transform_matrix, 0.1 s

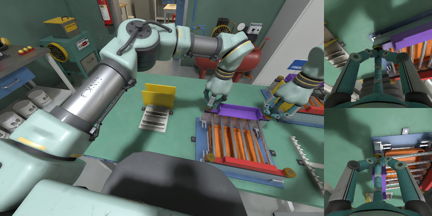R 502 -376 943, 0 0 -100, -83 56 0, 7, tips 0 -12 146, 10 6 147, -10 6 146. L 501 -127 942, 0 0 -100, 16 -99 0, 2, tips 0 10 145, 7 -4 144, -7 -4 144. Base. Camera 103 12 1330, 65 13 -75, 19 -98 0
right matrix: -0.565 -0.825 -0.002 0.502 -0.825 0.565 0.002 -0.376 -0.001 0.003 -1.000 0.943; gripper: 0.007; thumb: 0.000 -0.012 0.146; index: 0.010 0.006 0.147; middle: -0.010 0.006 0.146
left matrix: 0.988 0.157 0.001 0.501 0.157 -0.988 0.001 -0.127 0.001 -0.001 -1.000 0.942; gripper: 0.002; thumb: 0.000 0.010 0.145; index: 0.007 -0.004 0.144; middle: -0.007 -0.004 0.144
base: 0.000 0.000 0.000

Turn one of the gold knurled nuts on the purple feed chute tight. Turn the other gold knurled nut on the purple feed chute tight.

right matrix: -0.434 -0.901 -0.004 0.501 -0.901 0.434 0.003 -0.377 -0.001 0.005 -1.000 0.931; thumb: 0.000 -0.012 0.147; index: 0.011 0.006 0.147
left matrix: 0.953 0.304 0.000 0.501 0.304 -0.953 0.002 -0.128 0.000 -0.002 -1.000 0.930; gripper: 0.005; thumb: 0.000 0.011 0.145; index: 0.008 -0.005 0.145; middle: -0.007 -0.004 0.145
